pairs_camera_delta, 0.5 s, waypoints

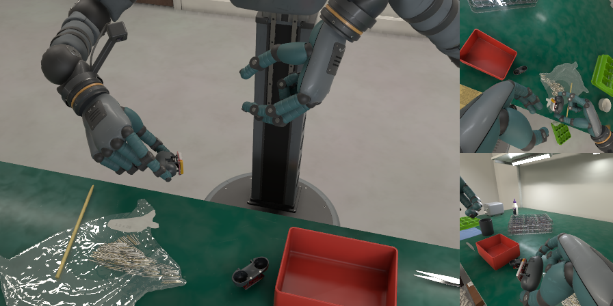R -100 14 758, 70 61 37, 13 40 -91, 43, tips 15 7 124, 15 85 125, 6 44 67, -10 42 59, -22 40 54. L 30 -87 690, -84 15 52, -15 -99 6, 31, tips 15 -24 124, 23 -70 126, 6 -70 125, -10 -40 66, -21 -39 60. Camera 651, -1 -75 -66

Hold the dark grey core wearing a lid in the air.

R: position x=-9 y=-75 z=-21 rotation rx=-9.5 ry=+19.2 rz=-2.3 grip=-15 thumb thumb_x=+0 thumb_y=+5 thumb_z=+0 index index_x=+1 index_y=-5 index_z=+0 middle middle_x=+0 middle_y=+0 middle_z=+0 ring ring_x=+0 ring_y=+0 ring_z=+0 little little_x=+0 little_y=+0 little_z=+0 | L: position x=-60 y=-4 z=+21 rotation rx=+10.0 ry=-15.2 rz=+1.7 grip=-1 thumb thumb_x=+0 thumb_y=-1 thumb_z=+0 index index_x=+0 index_y=+0 index_z=+0 middle middle_x=+0 middle_y=+0 middle_z=+0 ring ring_x=+0 ring_y=+0 ring_z=+0 little little_x=+0 little_y=+0 little_z=+0
